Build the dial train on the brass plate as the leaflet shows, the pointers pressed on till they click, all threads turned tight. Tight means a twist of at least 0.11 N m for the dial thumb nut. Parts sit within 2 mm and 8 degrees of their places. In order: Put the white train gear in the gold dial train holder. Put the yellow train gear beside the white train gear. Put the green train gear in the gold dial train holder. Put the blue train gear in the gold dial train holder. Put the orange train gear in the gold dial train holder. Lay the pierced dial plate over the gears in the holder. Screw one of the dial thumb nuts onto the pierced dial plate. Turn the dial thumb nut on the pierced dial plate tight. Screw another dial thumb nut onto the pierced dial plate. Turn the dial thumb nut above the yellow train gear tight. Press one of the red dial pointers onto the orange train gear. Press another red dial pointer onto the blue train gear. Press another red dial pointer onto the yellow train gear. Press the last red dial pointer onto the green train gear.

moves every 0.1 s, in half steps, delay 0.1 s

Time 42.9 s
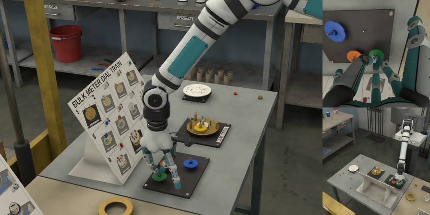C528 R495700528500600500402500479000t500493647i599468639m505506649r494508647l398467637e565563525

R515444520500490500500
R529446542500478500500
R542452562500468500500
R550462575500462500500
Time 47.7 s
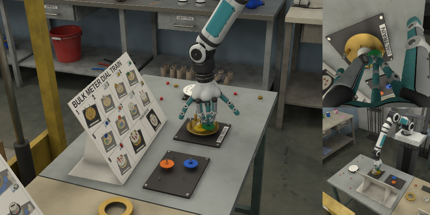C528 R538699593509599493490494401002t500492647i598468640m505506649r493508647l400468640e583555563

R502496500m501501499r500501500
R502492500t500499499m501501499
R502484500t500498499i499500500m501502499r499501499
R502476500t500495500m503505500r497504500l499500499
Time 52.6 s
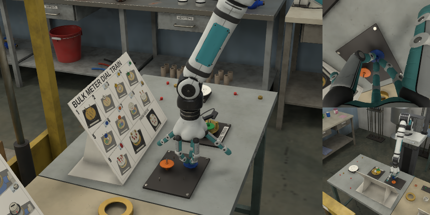C528 R519704543500600500470500405010t500487647i613463629m508510647r493511647l389464631e571554534

Rt500505500m495494501r504495500
Rt500505500m495494502r505495502
Rt500505500r505495501
R504498501t500503498i499500501m496495495r503496496
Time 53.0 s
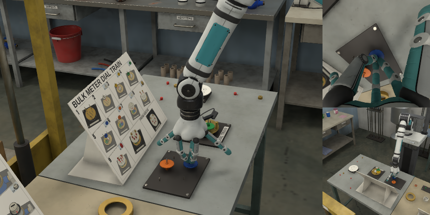C528 R519703543500600500470500405001t500492648i613463629m505506650r494507650l388464630e571553534

Rt500506496i496501503m495494493r504495493l503501502
Rt500506495i494502505l506502505
Ri494502505m496495495r503496495l507502506
Rt500503498i494502505m497496497r502497497
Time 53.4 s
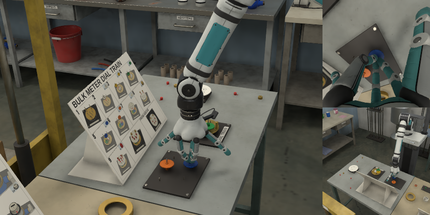C528 R519704543500600500470500405000t500492647i608465633m505506648r495506647l394466636e571554534

Ri494502505
R502496502i494502504m497495497
R502486502i497501502l498500498
R502474502
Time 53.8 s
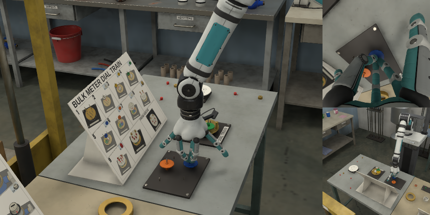C528 R519703543500600500470500405001t500492647i601467639m505506648r494506647l397466638e572553534

R505456505i499501501
R508442513
R516440540
R527444567
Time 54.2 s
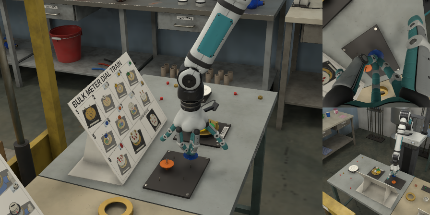C528 R520693545500600500470500405000t500492647i600468640m505506648r494506647l399468639e578545535

R534456586
R537468593
R539476597
R540482599t500504497i499500500r502496498l496498497
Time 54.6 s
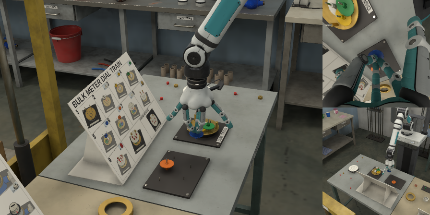C528 R527685563500600500470500405000t500492647i600468640m505506648r494506647l399468639e586540544

R540490599t500505497
R540494599i498500501m497494497l497499498
R539500597i498501501l499500499
R537508591i497501502m496494496l501500501
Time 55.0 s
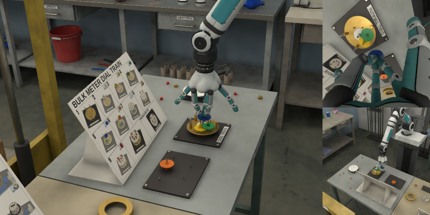C528 R536683588500600500470500405000t500492646i598468641m505506648r494506647l396466637e590541555

R530520572i497501502r503496497
R520528550t500505497i497501502l502501502
R512532524l502501501
R503528508
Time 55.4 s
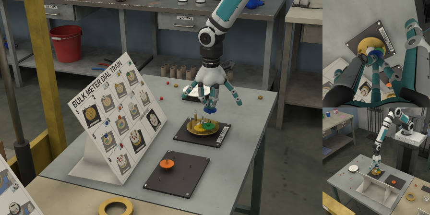C528 R540689599500600500470500405000t500492646i595469643m505506648r494506647l399467639e590545562

R502516500
hold
hold
hold
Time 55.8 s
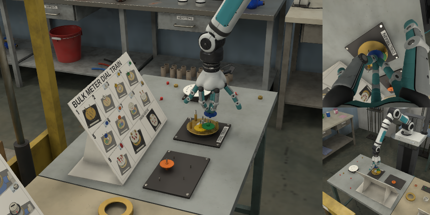C528 R540691599500600500470500405000t500492646i594469643m505506648r494506647l404469642e589547563

hold
R502500500
hold
R502500498
hold
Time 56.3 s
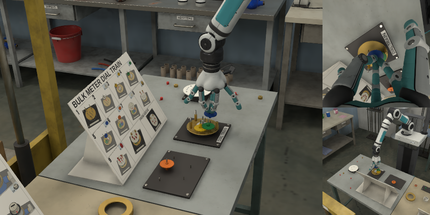C528 R540692599500600500470500405000t500492646i594469643m505506648r494506647l404469642e589547563

hold
hold
R502498500496500501500
R502500502488500498500
R502502502488500498500
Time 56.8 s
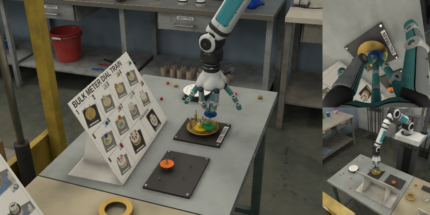C528 R540692599500600498470498405000t500492646i594469643m505506648r494506647l404469642e589548564

R502506502494500499500
R502508500
R502510500
R502510500
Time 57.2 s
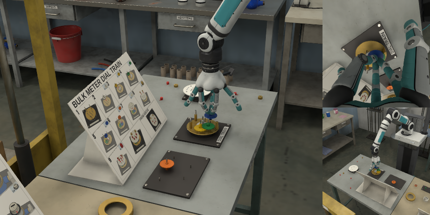C528 R540693599501600493470494405000t500492646i594469643m505506648r494506647l404469642e588550565

R502508500
R502508500
R502510500
R502510500
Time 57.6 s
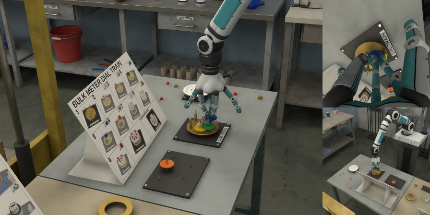C528 R540696599501600493470494405000t500492646i594469643m505506648r494506647l404469642e587551566

R502510500i499500500m497494496r502496498l495498496
R502508500
R502508500
R502506500
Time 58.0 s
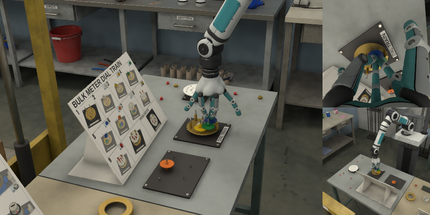C528 R540698599501600493470494405000t500492646i593470643m505506647r494506647l404469642e586553567

hold
hold
hold
hold
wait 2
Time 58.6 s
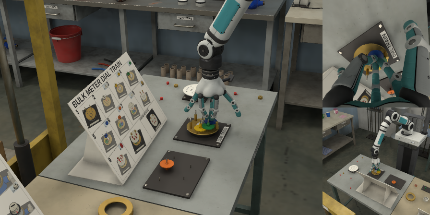C528 R540699599501600493470494405000t500492646i593470643m505506647r494506647l404468642e586553567

hold
R502496500t500503499m498497499r501498499l497499498
Rt500499500m500499500r500499500l499500500
R502496500m500501500r500501500
R502494500m500501499r499501499
R502486500t500499499m501501499
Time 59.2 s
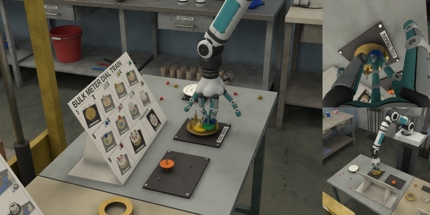C528 R540698599501600493470494405003t500491646i593470643m506507648r493507647l403469642e586553567

R502478500i501500499m501501500r499502500
R502474500t500495500i504499498m503504499r497504500l497499498
R502474498t500494500i510497494m503506499r498505500l491497493
R502484498t500496501i511496493m503505499l488496491
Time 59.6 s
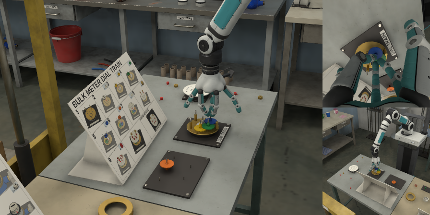C528 R540694599501600494470494405010t500487646i597469641m508510647r491510646l400468640e588550565

R502492500i511496492l489496491
Ri509497493m501501500l492497493
Ri507498494
R502498500i505498496l497499497
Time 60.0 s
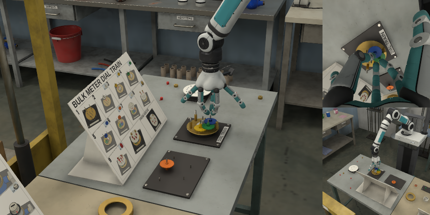C528 R540693599501600493470494405015t500485647i610464632m510513646r491512647l389464631e589549565

R497490496500504500500i504499497
R492482489500508500500
R484478472500514500500
R475478457502524498500
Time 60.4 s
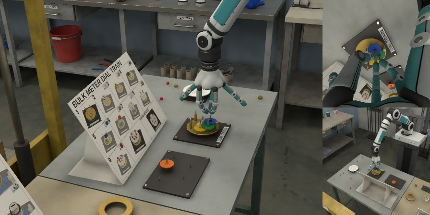C528 R538690596501600493464494407015t500485647i613463629m510513646r491512647l387463629e589547563

R462478441502538498500
R452482427502550498500
R447488419504562497500
R444490416504570497500
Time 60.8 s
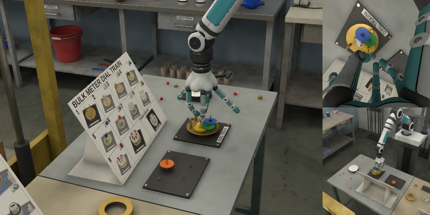C528 R528686581501600496433498426015t500485647i613463629m510513646r491512647l387463629e585545553

R442492416504576499500
R444496416504578499500
R444500416502578500500
R444502416502574500500
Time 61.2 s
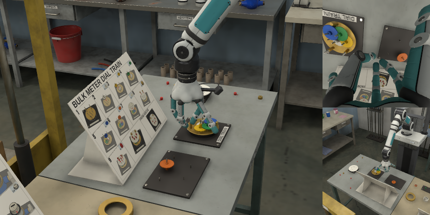C528 R515686563501600498403500474015t500485647i613463629m510513646r491512647l387463629e579546543

R445504420502566500500
R449506423502558502500
R457510434500546502500
R465512447500532502500
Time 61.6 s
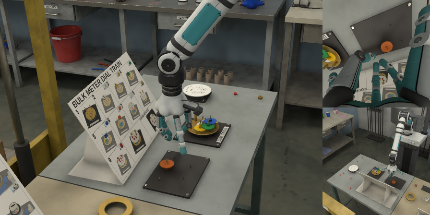C528 R504688546501600500401500517015t500485647i613463629m510513646r491512647l387463629e573551534

R479516467500518502500
R489516483
R497510494498502500500
hold
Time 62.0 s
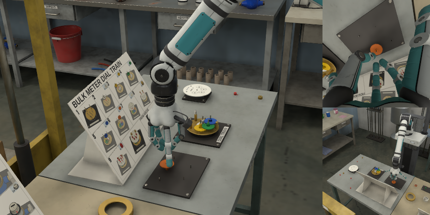C528 R500691541500600500403500525015t500485647i613463629m510513646r491512647l387463629e570555531

hold
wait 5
R505498503
hold
R502498502
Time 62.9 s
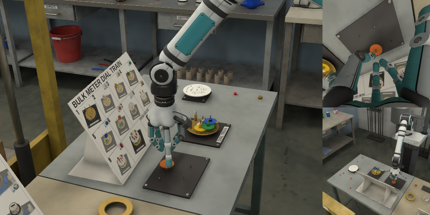C528 R500691541500600500403500525015t500485647i613463629m510513646r491512647l387463629e570555532

hold
R502500500
R504512501
R505526503
R505538503
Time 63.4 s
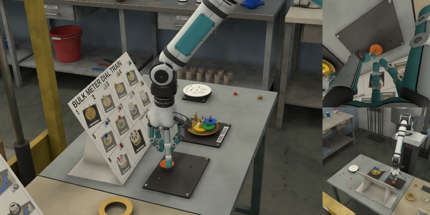C528 R500694541500600500403500525015t500485647i613463629m510513646r491512647l387463629e569557532

R505540503
R504534501
R502526502
R502518500
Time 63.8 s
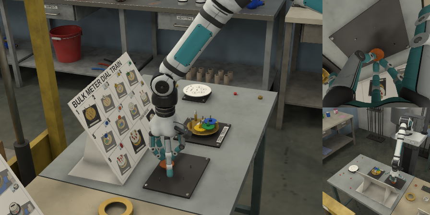C528 R500701542500600500403500525015t500485647i613463629m510513646r491512647l387463629e566562533

R502508500
hold
R504500501
hold
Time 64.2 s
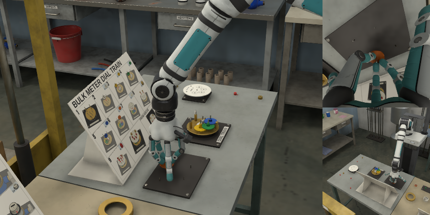C528 R500703541500600500403500525015t500485647i613463629m510513646r491512647l387463629e566563533

R502498502
Rt500502500m499499500r501499500
Rt500505500m497497500r503496500
Rt500505500
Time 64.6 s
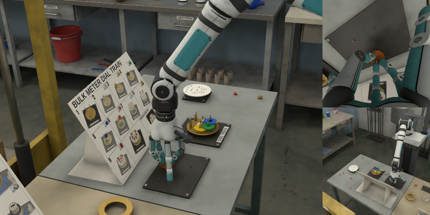C528 R500704542500600500403500525010t500488647i613463629m508511647r492510647l387463629e566563533

Rt500505500m497496500r503496500
Rt500505500m497496500r504496500
Rt500505500m497496500r504495501
Rt500504500m496495501r505494502
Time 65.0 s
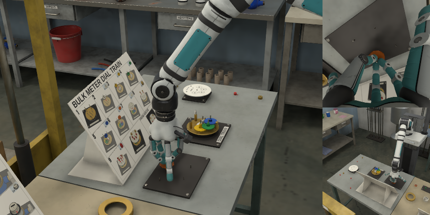C528 R500703542500600500403500525002t500492647i613463629m506508647r494507648l387463629e566563533

Rt500502498m498498499r503496499
Rt500505496i497501502m496496496r504495494l503501503
Rt500507495i494502505m496496495l506502505
Ri494502505l506502505
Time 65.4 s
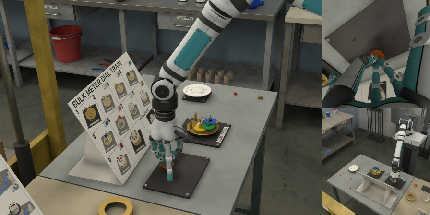C528 R500704542500600500403500525000t500493646i609465632m506507647r495506647l391464633e566563533

R502496502t500506497i494502505m497496497l506502505
R502486502i494502505l506502505
R504472501i494502505l506502505
R505456505t500505497i494502504l506502504
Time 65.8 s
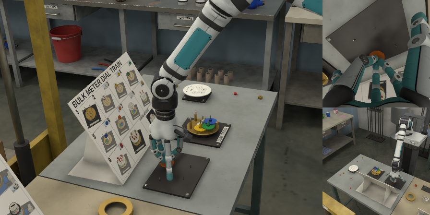C528 R501700542500600500403500525000t500493646i602467638m506507647r495506647l398467638e567561532

R508442515i494502504l505502503
R524440539
R538446563i495501503l504502502
R549458579l505502503
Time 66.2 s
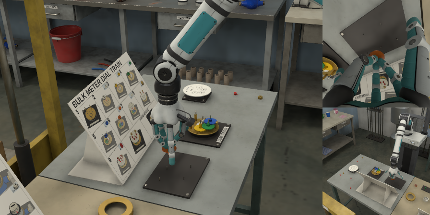C528 R505689549500600500403500525000t500493646i597468641m506507647r495506647l403468641e573552536

R552468589
R553478591
R555484591
R555486593
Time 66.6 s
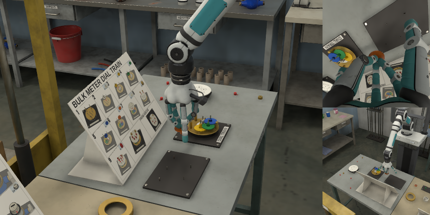C528 R516684569500600499403500525000t500493646i595469643m506507647r495506647l407470643e580546545

R555490595
R553494595
R555498593
R554502589
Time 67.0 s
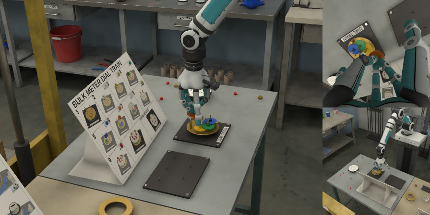C528 R527683589500600499403500525000t500493646i595469643m506507647r495506647l407470643e587544555

R552508585
R541520567
R527530546
R514532522
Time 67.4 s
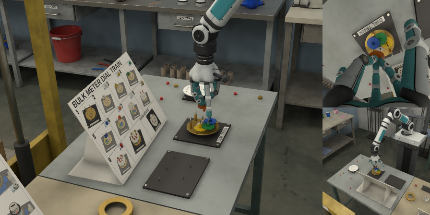C528 R536688605500600499403500525000t500493646i595469643m506507647r495506647l407470643e589548564

R505526507
R502514498
R502504498i499501500r505496497
hold
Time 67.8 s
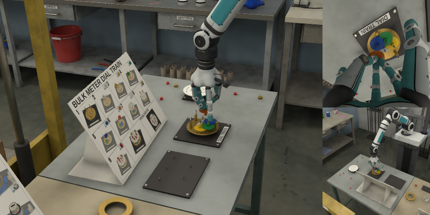C528 R536691605500600500403500525000t500493646i594469643m506507647r495506647l407470643e588550565

hold
hold
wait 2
R502500498
hold
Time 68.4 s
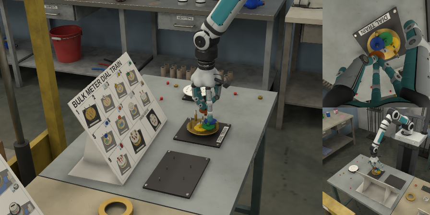C528 R536692604500600500403500525000t500493646i593470643m506507647r495507647l407470643e588550565

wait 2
R502500500
R502504502t500504498m496495496
R500508502
R502510502
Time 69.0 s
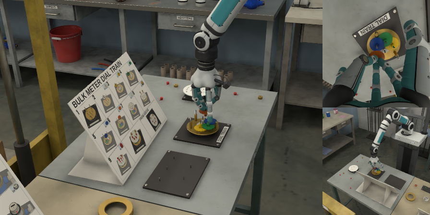C528 R536693605500600500403500525000t500493647i593470643m506507647r495506647l407470643e587551565

R502510500
R502508500
R500508500
R502508500
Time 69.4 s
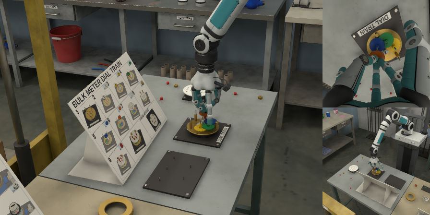C528 R536695605500600500403500525000t500493647i593470643m506507646r495506647l407470643e586553566

R502510500
R502510500
R502508500
R502508500
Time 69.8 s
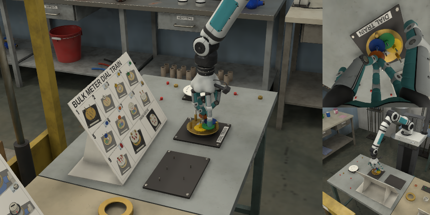C528 R536697605500600500403500525000t500493647i593470643m506507646r495506647l407470643e586554567

R502508500
hold
hold
Rm497496498r503496497
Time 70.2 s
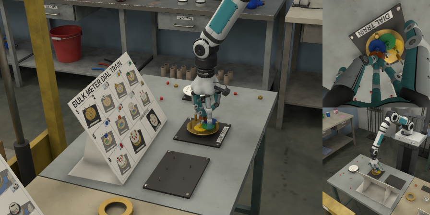C528 R536699605500600500403500525000t500493647i593470643m506507646r495506647l407470643e585555567

R502496500t500502499m499498499r501498499
Rt500499500m500500499r500501500
R502494500m500500499
R502486500t500499500m500501500r500501500
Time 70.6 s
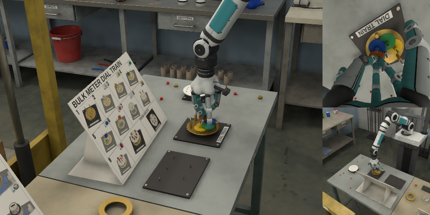C528 R536698605500600500403500525003t500492647i593470643m507508646r494507647l407470643e585555567

R502478500t500499500m501501500
R504474497t500498500m501502500r499502500
R504474497t500494500i504499498m503504500r497505500l496499498
R500482500t500494500i510497494m503504500r496505499l489496493
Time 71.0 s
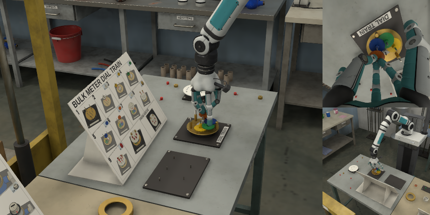C528 R536694604500600500403500525005t500490647i594470643m507509646r494508647l407470643e587551565

Ri512496492m501503500r497504499l487496491
Ri512496492m500501500l488496491
Ri509497493r500501500l490497492
R504496499t500498500i507498494m501501500r499501500
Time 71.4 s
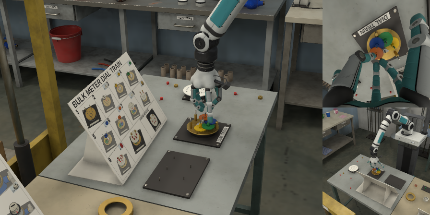C528 R536693605500600500403500525015t500485647i607465634m509512646r491513646l393466634e587551565

R504488501t500495500i503499497m503504500r497504500l496498496
R509478503500498500500t500492500m505507500r495506500l498499498
R520468509500496500500t500490500m506509501r494509501
R535462517500494500500t500489500m507510501r493509501
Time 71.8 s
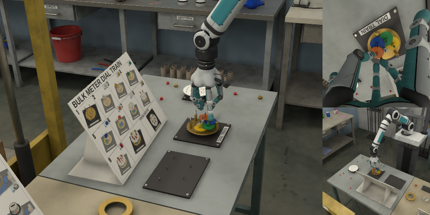C528 R537690605500600500403500524026t500479647i609465633m512517646r488517646l388464630e590548565

R553468526500492500500t500489500i504499496m507510500r493510500
R566478532500490500500t500488500m507510500r493510500
R564494533500490500500t500488500m507510500r493510500
R553506526500492500500t500491500i502499498m506508500r494508500
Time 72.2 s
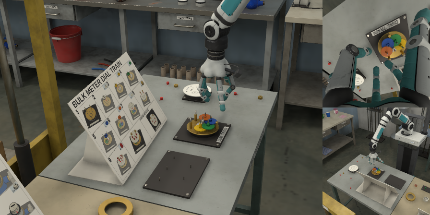C528 R550684612500600500401500517058t500463647i610465632m521530647r479529647l388463629e597543567

R533514515
R517514507
R507508503i504499496
R504502499
